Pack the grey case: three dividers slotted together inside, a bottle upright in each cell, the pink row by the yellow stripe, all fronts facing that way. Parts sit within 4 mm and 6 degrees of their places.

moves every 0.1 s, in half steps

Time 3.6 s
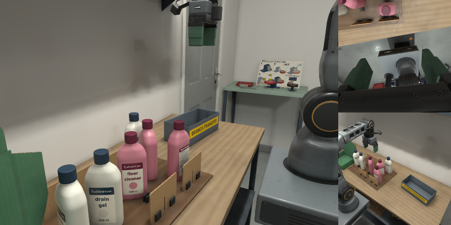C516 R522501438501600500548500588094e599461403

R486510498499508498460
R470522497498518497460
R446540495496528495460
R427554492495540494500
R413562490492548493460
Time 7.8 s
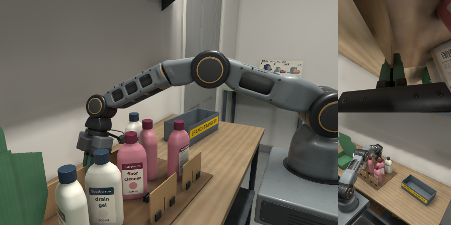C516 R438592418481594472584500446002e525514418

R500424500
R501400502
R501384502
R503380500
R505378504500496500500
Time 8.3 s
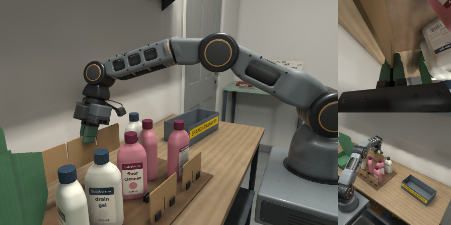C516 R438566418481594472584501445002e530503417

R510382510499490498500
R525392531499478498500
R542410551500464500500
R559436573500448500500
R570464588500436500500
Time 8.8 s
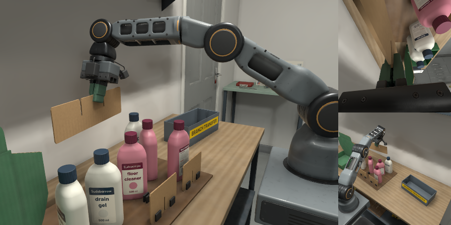C516 R447540428489594468595501469002e534498422

R575488596499430498500
R579498601499428498500
R579502601502430499500
R579504601502430499500
R579504601502428499500
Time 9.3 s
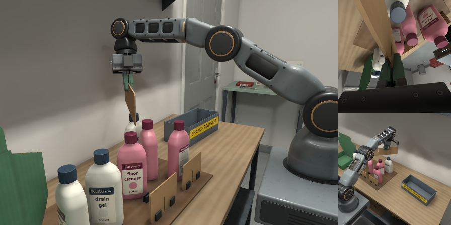C516 R465538452508594467597501526002e538499433

R579504604500428500500
R579504604500428497500
R579506601500428497500
R577510602502428499500
R577516605502426499500
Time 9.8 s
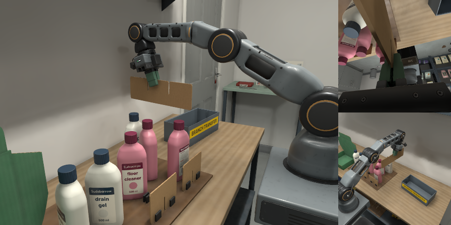C516 R487538481528594480556501583002e543500443

R576526603502426499500
R573534603502426499500
R571540599502426499500
R568548599502426499500
R565556596501426502500
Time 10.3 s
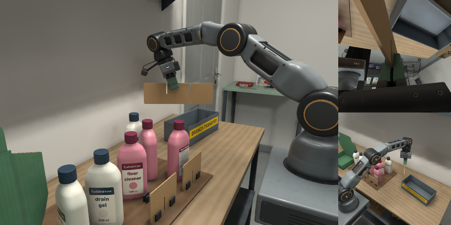C516 R506547508534594502492501600002e551496449

R563562593501428502500
R562564591502428499500
R561562589502430499500
R555558581503436500500
R547548567503446500500
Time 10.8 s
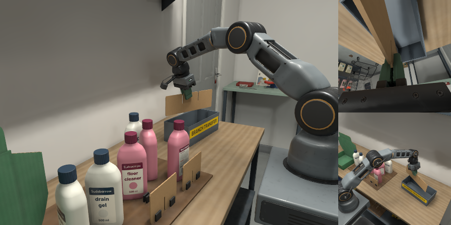C516 R522563531526594522435501576002e559495455

R533536548502460499500
R521524532500474500500
R511514515500486500500
R504506505
hold
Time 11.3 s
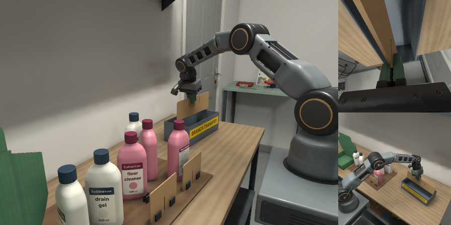C516 R528568539521594527420500560002e562495458

hold
R498508497
R496514495
R496522495501500502500
R499528498
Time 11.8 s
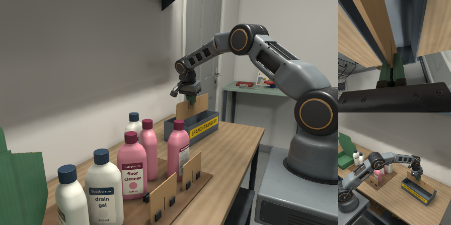C516 R527571538521594527420500561002e562496458

R500530500
R500532500
R500540500
R500550500
R498556501
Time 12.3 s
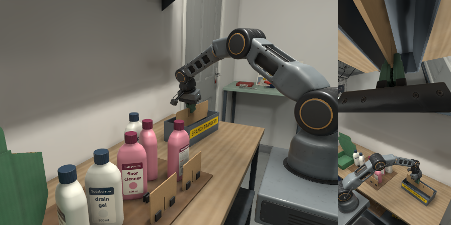C516 R527580538520594527420500561002e561500460

R498556501
R500550500
R500544500
R500534500
R500524500
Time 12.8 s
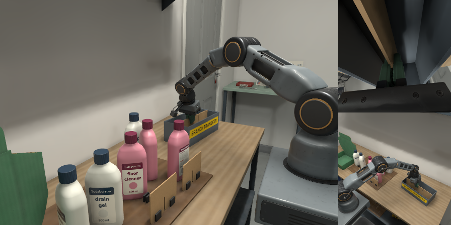C516 R527594538521594527420500561002e559506463

hold
R500504500
hold
hold
R500504500500500500518
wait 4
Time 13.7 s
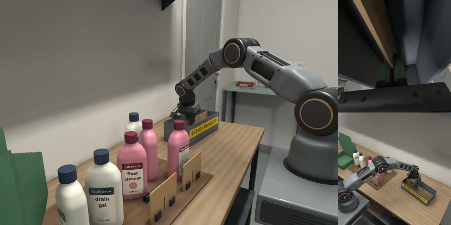C516 R527595538520594527421500561008e559507463

hold
hold
hold
hold
hold
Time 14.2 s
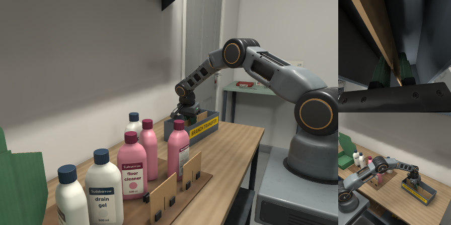C516 R527595538520594527420500561020e558507463

R500478500
R499454498500500500510
R496440481
R492440459
R485442429
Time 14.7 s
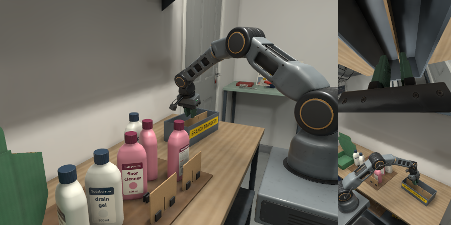C516 R526583532520594528420499561024e560498458

R481446403
R477448388
R478448385
R478448385
R478446385
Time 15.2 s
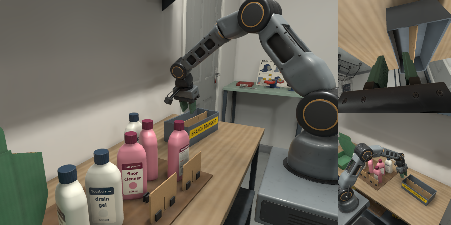C516 R520568502520594528420499560030e562480440

R475448385497500500500
R475452385496500501500
R474460380494500502500
R474468377492500503500
R473478376489498505500
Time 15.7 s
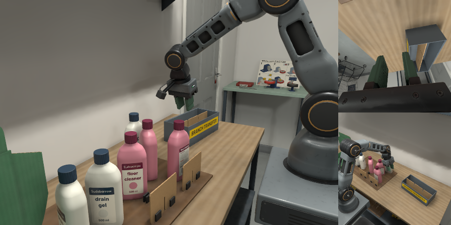C516 R513557471518595525420499560030e568469422

R472484374489496508500
R472492371487496509500
R471496370484498509500
R471498370483496510500
R471498370483496510500
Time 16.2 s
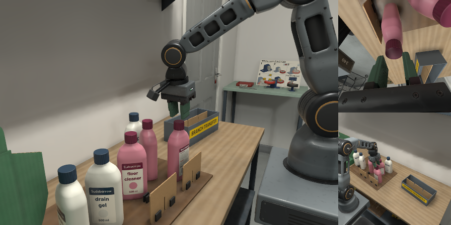C516 R506555437509599514418499557030e573465411

R471498370483496510500
R469502374484496509500
R472516381484496509500
R475534392486498508500
R482560424490498507500
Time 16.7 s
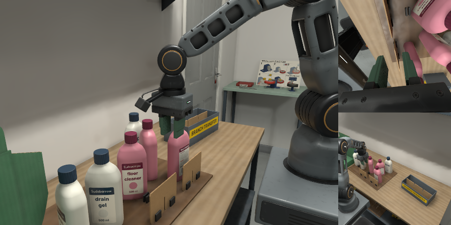C516 R500560406501600503416500555030e573465404

R488580457494498505500
R493592480
R498590494
R499574498
R500552500
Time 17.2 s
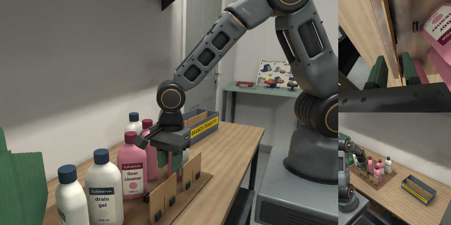C516 R499581402500600500416500554030e560471403

R500526500
hold
hold
R501514502
R501528502
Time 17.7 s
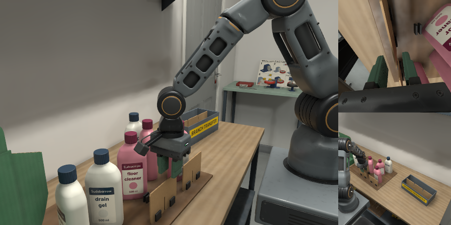C516 R499585402500600500416500554030e557472403

R501538502
R501538502500500500470
R500536500
R498530501
R498516501
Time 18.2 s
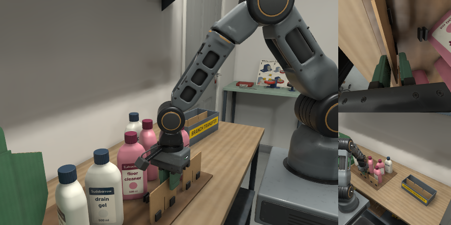C516 R499595402500600500416500554015e551477403

R500504500
hold
hold
hold
R500478500
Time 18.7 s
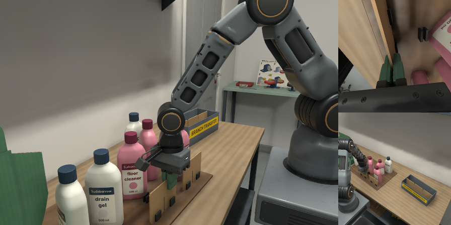C516 R499594402500600500416500554002e551477403

R500452500
R501420502
R501396502
R500380500
R501376502
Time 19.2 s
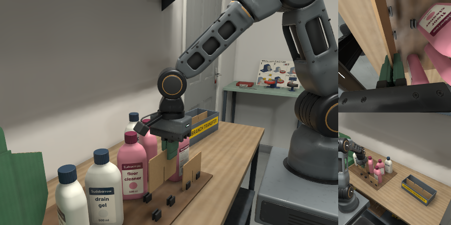C516 R499569402499600500416499554002e565468403

R503378508499504498500
R505378521499508498500
R513392548499516498500
R518414576499526498500
R525444601500536500500
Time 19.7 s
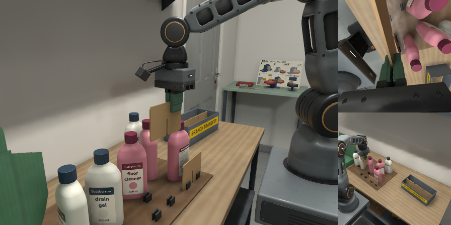C516 R502541414499600499425500566002e581463405

R528470616502542499500
R530490625502544499500
R528500626502544499500
R529502627502544499500
R530502625502544499500
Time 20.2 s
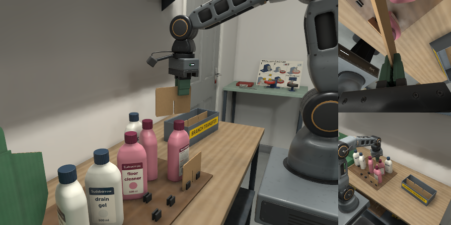C516 R509539447499600500457500590002e583463411

R530504625502544499500
R530506625502546499500
R530512625500546500500
R530520625500546500500
R528532623502546499500
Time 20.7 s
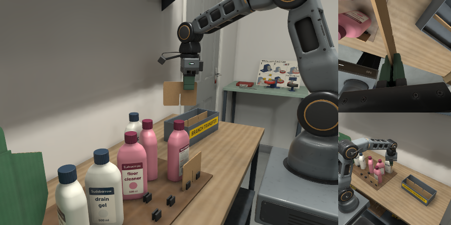C516 R517542480500600499497501600002e577466422

R528542619502546499500
R527552614502546499500
R527562611500546500500
R526570610500546500500
R525572605502544499500
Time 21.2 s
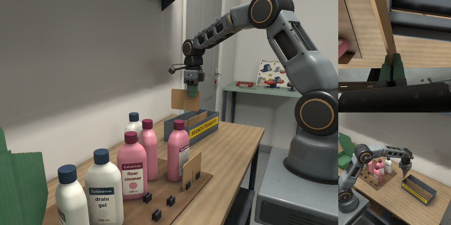C516 R524556509500600499538501592002e571477442

R522568598503542500500
R520562587501538502500
R516548565500528500500
R511532542502518499500
R504516519
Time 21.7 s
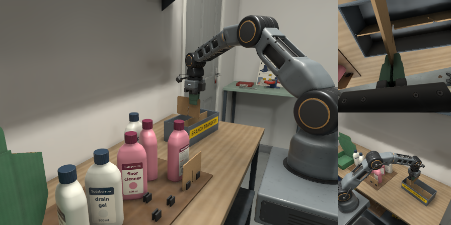C516 R528568526500600500560500580002e568490456

R502506506
hold
hold
R499506498
R499516498498500501500
R499524498
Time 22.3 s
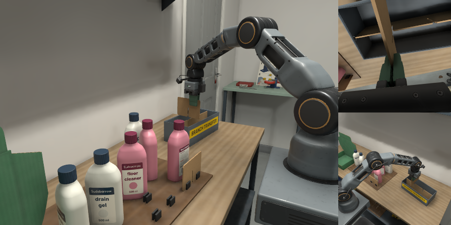C516 R528570526500600500560500580002e568491457

R499528498
R499530498
R500534500
R501540502
R500548500
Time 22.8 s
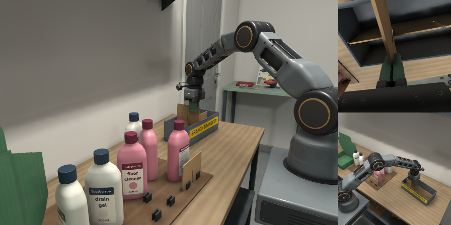C516 R528578526500600500560500580002e567494459

R500556500
R500556500
R500552500
R500546500
R500534500
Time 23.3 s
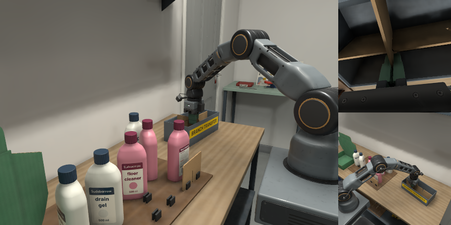C516 R528593526500600500560500580002e565500463

R500522500
R500510500
hold
hold
R500504500500500500518
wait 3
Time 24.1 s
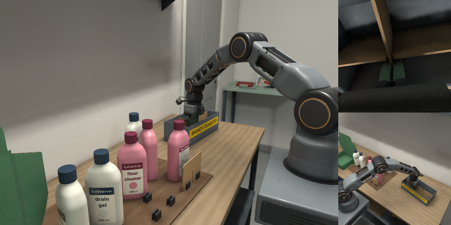C516 R528596526500600500560500580002e564502464

hold
R500500500
hold
hold
hold
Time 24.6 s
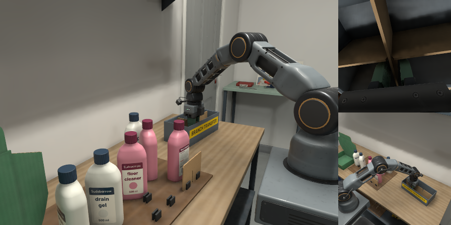C516 R528596526500600500560500580020e564502464

hold
R500478500
R498456497500500500540
R491438484
R484432467
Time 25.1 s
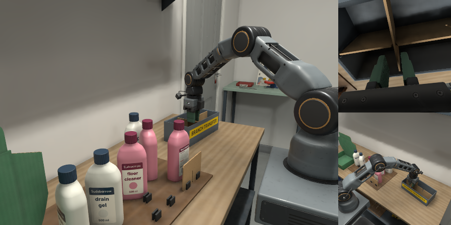C516 R527587524500600500560500580030e565497461

R470428445
R459430424
R452430414
R452430411
R454432407
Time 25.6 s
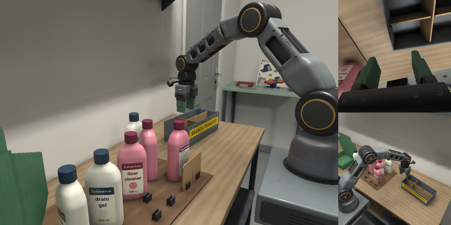C516 R517570506500600500560500580060e565482446

R456434403
R461444397
R467456390
R476472383
R484484380
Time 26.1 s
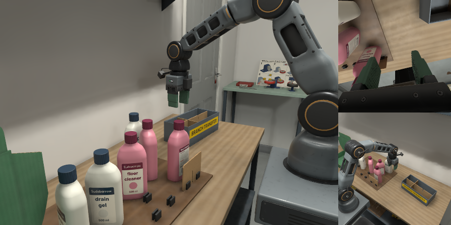C516 R507556475500600501560500580060e568471428

R492494377
R494498378
R495500382
R496502394
R498502420
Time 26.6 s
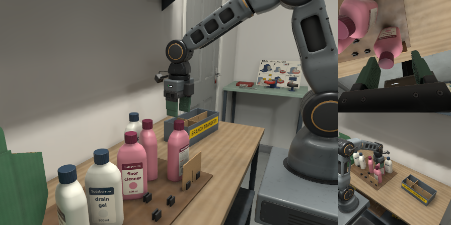C516 R506555444500600501560499580060e574465415

R499502448
R498502474
hold
hold
hold
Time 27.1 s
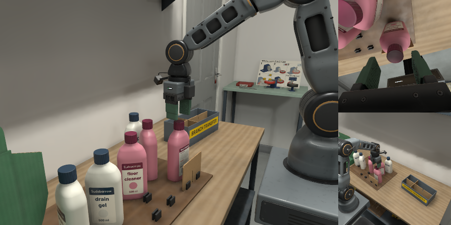C516 R506556440500600500560500580060e576465412

R501512502
R500526500
R498538501500498500500
R500542500500498500460
R500538500500500500460
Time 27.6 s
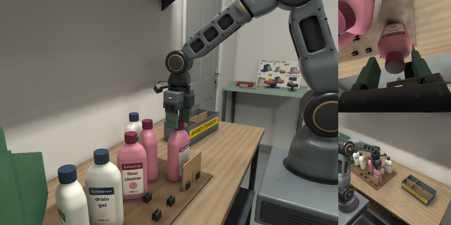C516 R506564440500600500560500580060e572466414

R500530500500500500460
R500516500
R500506500
R500500500500500500460
R500500500500500500460
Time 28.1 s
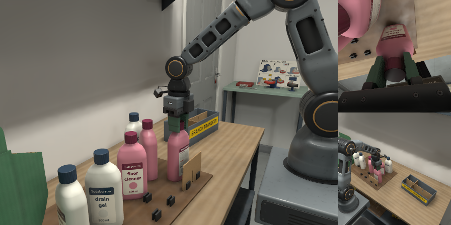C516 R506567440500600500560500580034e570467415

hold
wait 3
R500480500
R501458502
R499428506500504503500
R499414516498510501500
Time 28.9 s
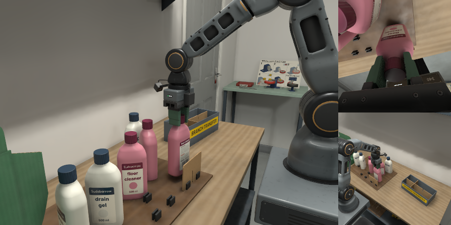C516 R506559440500600500561500580034e574465413

R497432540500522500500
R494464566501536502500
R490498592501552502500
R489518610500562500500
R489528617500566500500
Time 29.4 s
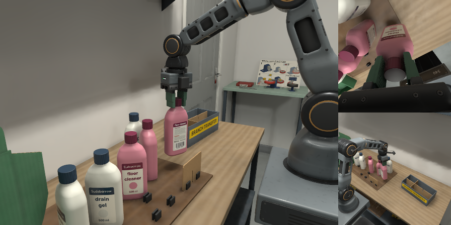C516 R504552459500600499586500552034e571468420

R489528617500568500500
R490526614500566500500
R491526609502562499500
R494526589502552499500
R495524564501538502500
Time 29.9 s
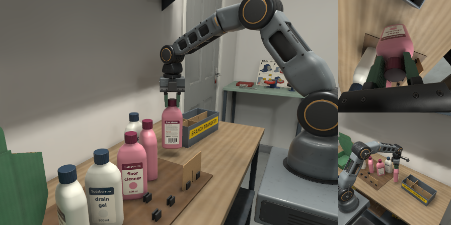C516 R501561488501600499600499497034e561479436

R495528534501520502500
R497534512
R498532501500502500500
R502520499
R502508499
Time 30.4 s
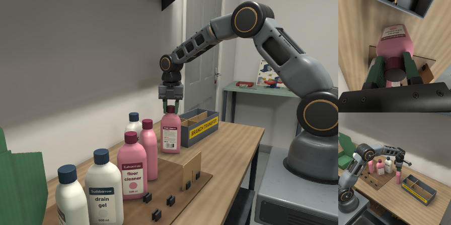C516 R501569492500600500599500487034e558483441

hold
hold
R502504499500498500518
hold
hold
hold
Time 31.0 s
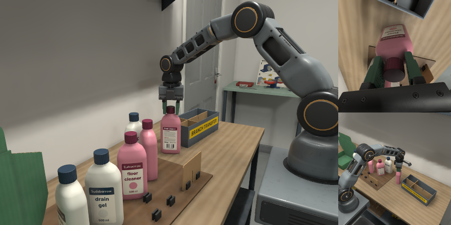C516 R501569492500600500599500488043e558483441

R500500500
hold
hold
hold
R500480500
R502460499
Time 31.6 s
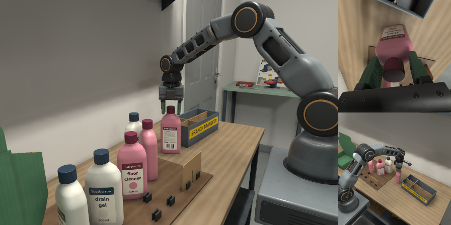C516 R501569492500600500599500488052e558483440

R501446492500502500500
R503444480500504500478
R506468458500508500500
R511500435499512498500
R515526412499516498500
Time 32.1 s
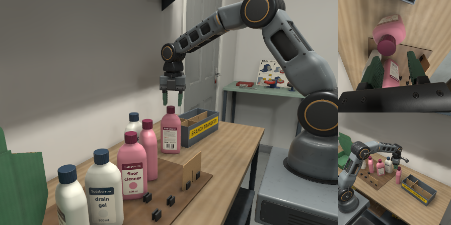C516 R502559484500600500598500482042e563476434

R515538399500520500500
R517542395498520501500
R519544394498520501500
R519544394500520500500
R518544393500520500500
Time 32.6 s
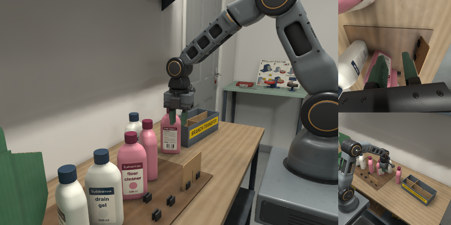C516 R507570456500600500593500464030e567470422

R516544394497520500500
R517542398497520500500
R518540403500518500500
R515536412500516500500
R511526435498512501500
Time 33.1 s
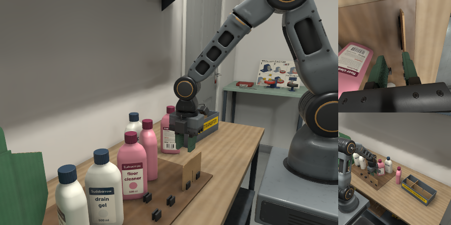C516 R512581429500600501586500449030e567468413

R506518458498508501500
R503508480
hold
hold
hold
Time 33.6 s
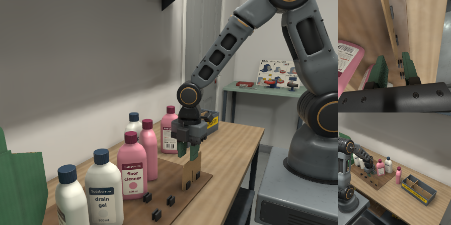C516 R513583424500600500584500446030e566468411

hold
R500512500499500498500
R501526502
R500538503
R500540500500500500470
